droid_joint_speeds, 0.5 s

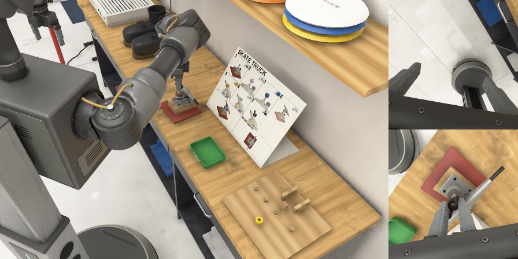R joints 101 7 -126 68 -61 22 -135, 628 -146 142, 0 0 -100, 95 31 0, 18. L joints 122 47 -116 102 -84 21 141, 510 376 304, 0 0 -100, 0 -100 0, 110. Torso joints 755. Base. Camera -386 -660 1024, 64 28 -71, 40 -92 -1

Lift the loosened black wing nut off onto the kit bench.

[0.00, 0.30, 0.17, 0.39, -0.12, -0.24, 0.67, 0.92, 0.00, 0.00, 0.00, 0.00, 0.00, 0.00, 0.00, 0.00, 0.000, 0.000, 0.000, 0.000]
